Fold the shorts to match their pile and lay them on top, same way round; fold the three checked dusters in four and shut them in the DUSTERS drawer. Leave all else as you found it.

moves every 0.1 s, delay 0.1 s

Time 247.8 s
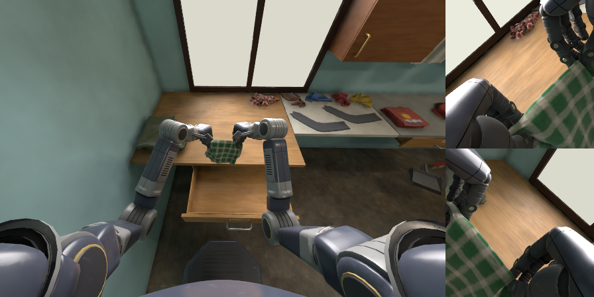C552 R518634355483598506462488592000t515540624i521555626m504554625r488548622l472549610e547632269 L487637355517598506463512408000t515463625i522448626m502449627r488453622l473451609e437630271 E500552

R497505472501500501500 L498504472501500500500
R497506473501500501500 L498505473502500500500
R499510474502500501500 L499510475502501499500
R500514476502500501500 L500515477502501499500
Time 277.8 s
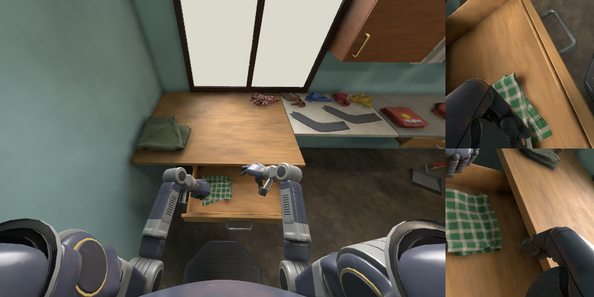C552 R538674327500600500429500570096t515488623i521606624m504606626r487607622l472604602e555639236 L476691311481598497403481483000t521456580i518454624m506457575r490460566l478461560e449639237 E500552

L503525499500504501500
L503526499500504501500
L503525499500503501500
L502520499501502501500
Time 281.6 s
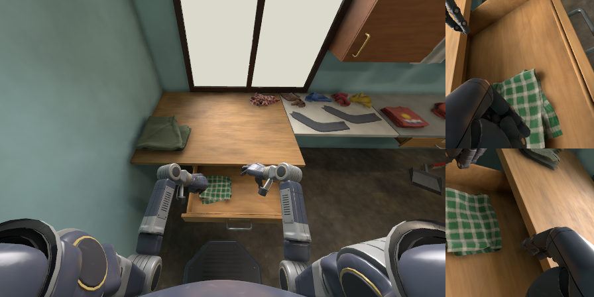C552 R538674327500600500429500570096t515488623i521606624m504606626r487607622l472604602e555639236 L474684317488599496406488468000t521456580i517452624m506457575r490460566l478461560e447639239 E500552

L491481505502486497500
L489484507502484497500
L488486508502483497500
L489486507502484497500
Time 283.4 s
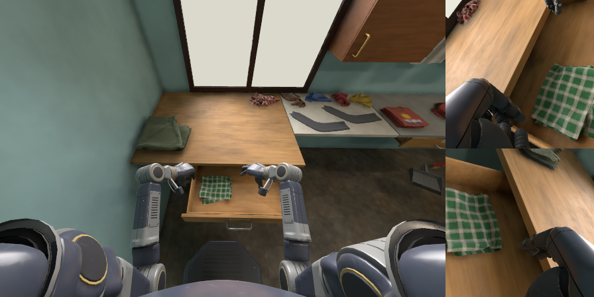C552 R538674327500600500429500570096t515488623i521606624m504606626r487607622l472604602e555639236 L463669324500600500436500423020t518470615i516421629m505449605r489459591l479464574e452639233 E500552

Lt498529503i504481496m500461511r499443518l493440522
Lt499513498m500481500r500471502l497455499
Lt500505499m500490500r500488498l500481493
Ll501492496
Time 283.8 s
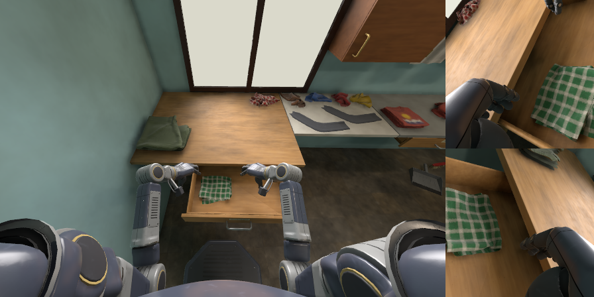C552 R538674327500600500429500570096t515488623i521606624m504606626r487607622l472604602e555639236 L463669324500600500436500423096t515509624i521394624m504398625r488398622l471401605e452639233 E500552

Ll500496498
R500499499t500508502i500497501m500497500r500497500l500498501 L500499500t500492501i500503501m500504500r500504500l500504502
R501492502501502501500t500516501i500489501m500488499r500488500l501492504 L500493502501498499500t500489501i500511501m500512500r500513500l500509505
R501484505502505501500t500516501i500489501m500489500 L500486505503496499500t500486501i500511501
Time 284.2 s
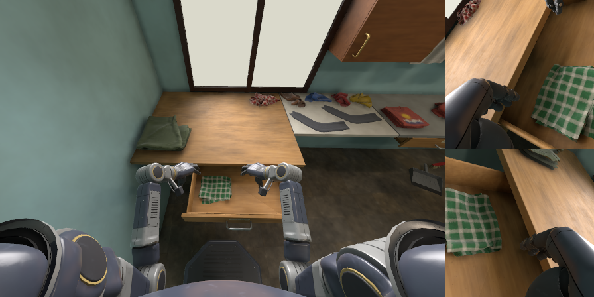C552 R538674327500600500429499571096t515491624i521604625m504605626r487605622l472603603e555639236 L463668325500600500436500423096t515508624i521396625m504396625r488396621l472399604e452639233 E500552

R502476508504508502500t500511500i500488500m500488500r500489500l500494503 L500478509504494498500t500488500i500512500m500512500r500512500l500509504
R502469511505509503500t500511500i500489500m500488501r500489500l500495503 L500471513505492497500t500488500i500511500m500512500r500512500l500512502
R502465512506510503500t500513500i500489500m500488500r500489500l500490503 L500468514506492497500t500487500i500511500m500512500r500512500l500512501
R502464513506510503500t500512500i500489500m500488500r500489500l500490503 L500468514506491497500t500487500i500511500m500512500r500512500l500511500
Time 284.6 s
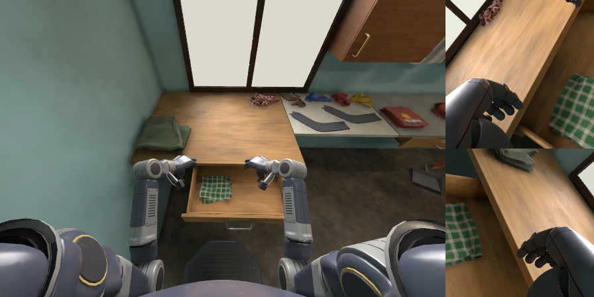C552 R539662332496600507439492579064t515508625i521588626m504588626r487589622l472595607e555639238 L463658330503600507445508417065t515492624i521412626m504412625r488413621l472415610e450639236 E500552

R502464513506510503500t500504500i500489500m500489500r500489500l500487501 L500468514506491497500t500495500i500511500m500510500r500505500l500503499
R502465512505511503500t500502500i500495500m500495500r500495500 L500468514506491497500t500497500i500505500m500505500r500505500l500502500
R502465512506511503500t500502500i500496500m500496500r500495500 L500468514506491498500t500498500i500504500m500504500r500503500
R502465512506510503500t500498500m500499500 L500468514506491498500t500494499i500503499m500502499
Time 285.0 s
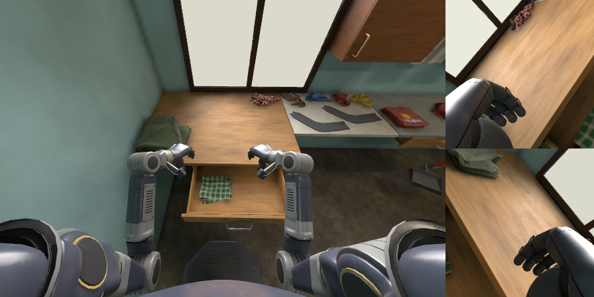C552 R539646338494598516453483587046t515516625i521577626m504577626r487578622l473579610e554639242 L463643337506598517458517411046t515484624i521423626m504423626r488422621l472421609e446639241 E500552

R501465513506510503500t500503499i500495499m500497499l500499500 L500468514506491497500t500499500i500502500m500501500
R501465513506510503500t500501500i500499500m500499500 L500468514506492497500t500496500i500503500m500502500
R502465512506511503500t500505500i500498500m500498500 L499468514506492497500t500501500i500499500m500500501e486495521
R502466511505510503500t500501500i500502500m500501500 L500469513506491497500
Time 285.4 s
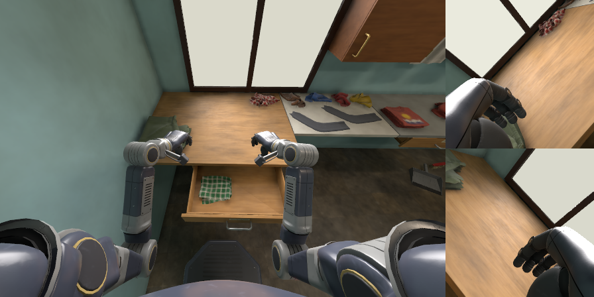C552 R540630345492596526468472591041t515518624i521574625m504575625r487576622l473578609e553638249 L463629344507596526470527408039t515480624i521426625m504425625r488424621l472422609e442638249 E500552

R501471509505508502500m500501500 L500475511505492498500m500499500
R501479507504506502500t500499500m500501500 L501481508504495498500
R501489503 L500489503
hold
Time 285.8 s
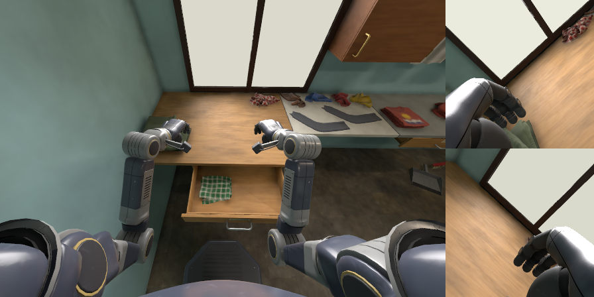C552 R540619349492594533480466592041t515519624i521575625m504576625r487576622l473578609e551637256 L463619349507594533481534408042t515481624i521425625m504425626r488424621l472422609e438636256 E500552

R501499499500501500500
hold
hold
hold
R500500499 B500497501
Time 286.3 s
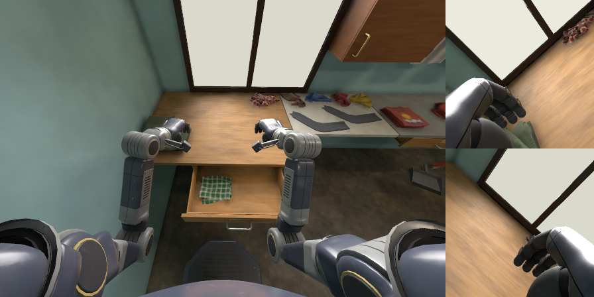C552 R541619349492594533481466592042t515519624i521575625m504576625r487576622l473578609e551637257 L463619349507594533481534408042t515481624i521425625m504425625r488424621l472422609e438635257 E500552

B500491502
B500483503
B499475504
B499468505
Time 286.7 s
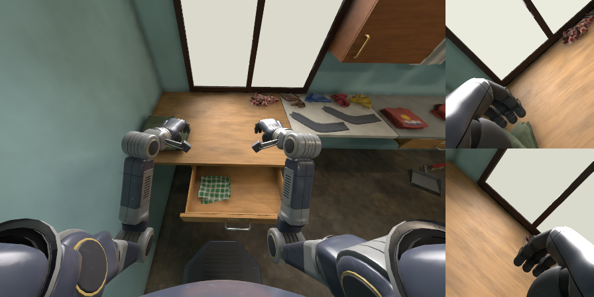C552 R541619349493594533480466592042t515519624i521575625m504576625r487576622l473578609e552637257 L464619349508594533481534408042t515481624i521425625m504425625r488424621l472422609e439635257 E500552

B500462506
B500457507
B499451508
B499446509
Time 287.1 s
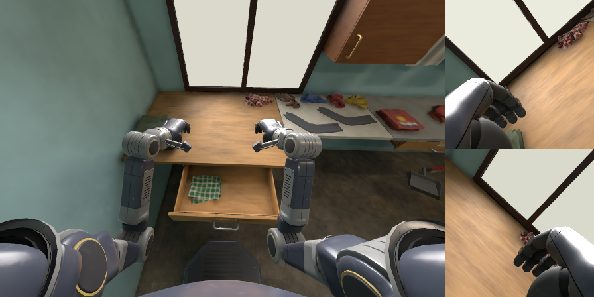C552 R541619349493594533481466592042t515519624i521575625m504576625r487576622l473578609e551637257 L464619349507594533480534408042t515481624i521425625m504425625r488424621l472422609e438635257 E500552

B500442510
B500439510
B499435510
B499433511
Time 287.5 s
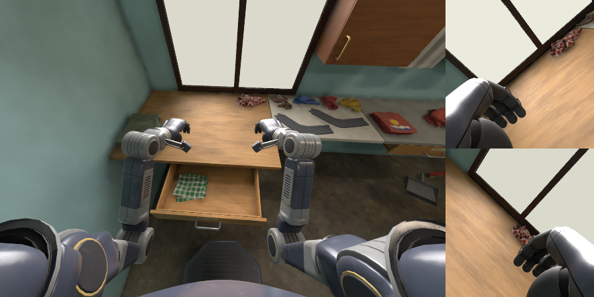C552 R541619349493594533481466592042t515519624i521575625m504576625r487576622l473578609e551637257 L463619349507594533481534408042t515481624i521425625m504425625r488424621l472422609e438635257 E500552

L501499499 B500432512
B500431511
B499431511
B499432511
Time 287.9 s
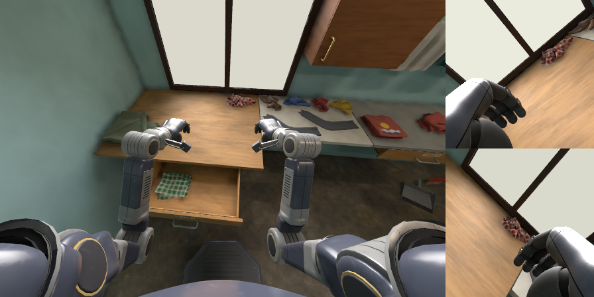C552 R541619349492594533481466592042t515519624i521575625m504576625r487576622l473578609e551637257 L463619349507594533481534408042t515481624i521425625m504425625r488424621l472422609e438635257 E500552

B500433511
B500435511
B500439510
B499443509
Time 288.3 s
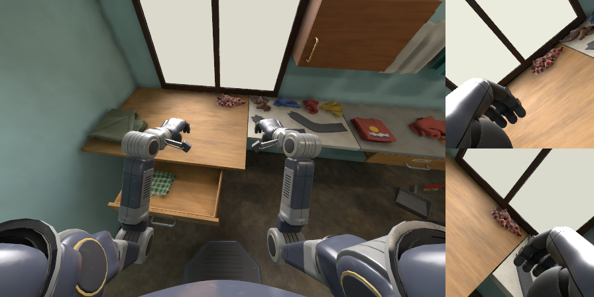C552 R541619349492594533481466592042t515519624i521575625m504576625r487576622l473578609e550637257 L463619349507594533481534408042t515481624i521425625m504425625r488424621l472422609e437635257 E500552

B499447509
B500452509
B500458507
B499464506
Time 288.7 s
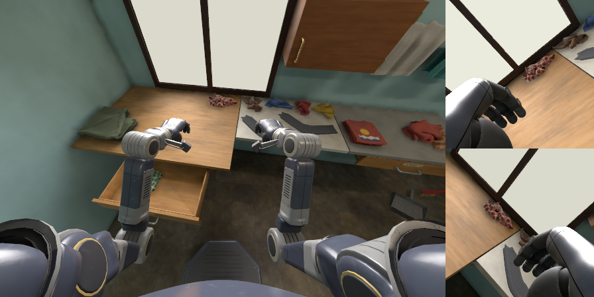C552 R540619349492594533481466592042t515519624i521575625m504576625r487576622l473578609e550637257 L463619349507594533480534408042t515481624i521425625m504425625r488424621l472422609e437635257 E500552

B499471505
B500477504
B500484502
B500492501
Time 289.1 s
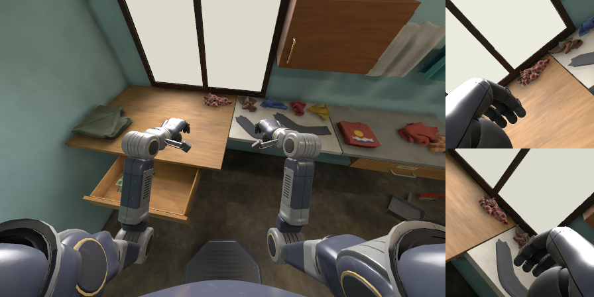C552 R540619349492594533481466592042t515519624i521575625m504576625r487576622l473578609e550637257 L463619349507594533480534408042t515481624i521425625m504425625r488424621l472422609e437635257 E500552

B501497501
B507496503
B515492507
B524488510
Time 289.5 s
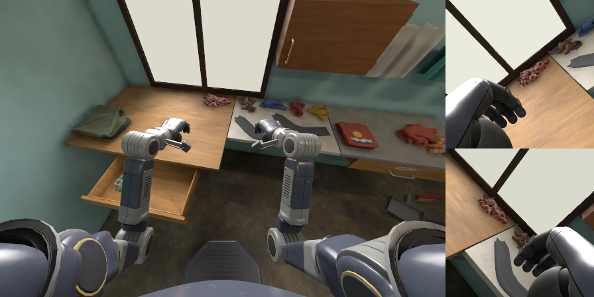C552 R541619350493594534480466592042t515519624i521575625m504576625r487576622l473578609e551637258 L463619349507594534481534408042t515481624i521425625m504425625r488424621l472422609e438635258 E500552

B531483513
B538479516
B544476519
B549474521
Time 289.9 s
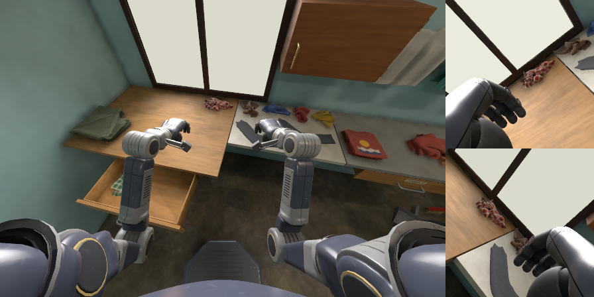C552 R541619350493594533481466592042t515519624i521575625m504576625r487576622l473578609e551637258 L463619349507594533481534408042t515481624i521425625m504425625r488424621l472422609e438635258 E500552

B553473523
B555471524
B557470525
B558470525
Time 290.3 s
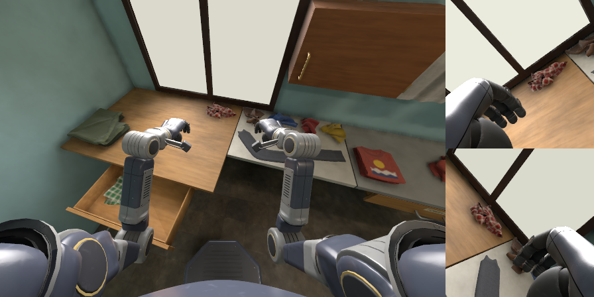C552 R541619350492594533481466592042t515519624i521575625m504576625r487576622l473578609e551637257 L463619349507594533481534408042t515481624i521425625m504425625r488424621l472422609e438635257 E500552

B557471524
B554472523
B551473522
B547475521
